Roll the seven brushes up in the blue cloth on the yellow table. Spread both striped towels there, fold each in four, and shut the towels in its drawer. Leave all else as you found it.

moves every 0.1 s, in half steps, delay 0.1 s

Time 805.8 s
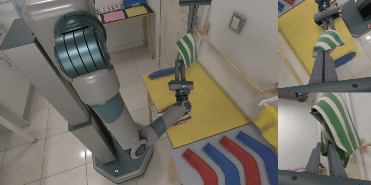C550 R545647426503457590596525509019e479659312 L555608429498599486401500511002e508532507

hold
hold
R498498499500500500494
Re509498497
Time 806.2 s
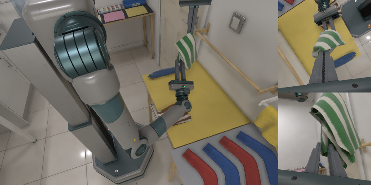C550 R546647427503457590596526509019e480660312 L555608429498599486401500511002e508532507

R498496499
hold
hold
R498498499
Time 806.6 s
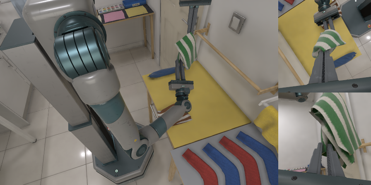C550 R545647427503457590596526509013e480659311 L555608429498599486401500511002e508532507

R498498499500500500495
hold
R498498501
hold
